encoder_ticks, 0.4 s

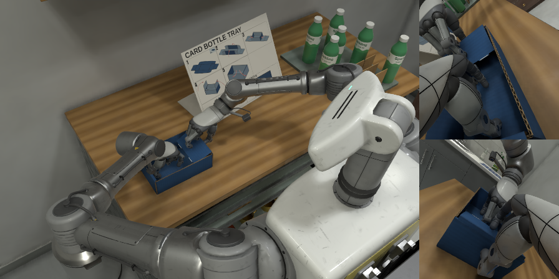R joints 58 43 -69 86 122 -40 -64, 632 -47 58, 0 34 -94, 2 94 34, 25, tips 15 22 122, 17 80 124, 7 47 80, -11 43 71. L joints 58 42 -74 93 88 -43 -32, 624 74 16, 1 0 -100, -10 100 0, 43, tips 12 -10 131, 16 -92 133, 6 -47 80, -11 -43 71. Torso joints 811. Base. Camera -124 428 1115, 54 -38 -75, -56 -83 1
2712,2543,1266,3028,3431,1592,1325,25,15,22,122,17,80,124,7,47,80,-11,43,71,2712,2531,1201,3106,3049,1558,1684,43,12,-10,131,16,-92,133,6,-47,80,-11,-43,71,811,0,0,2048

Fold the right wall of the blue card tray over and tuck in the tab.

2807,2537,1133,3057,3332,1631,1477,25,15,23,122,17,79,123,6,47,80,-11,43,72,2703,2522,1197,3090,3055,1561,1667,43,12,-10,131,17,-94,133,6,-47,79,-11,-43,71,810,0,0,2048
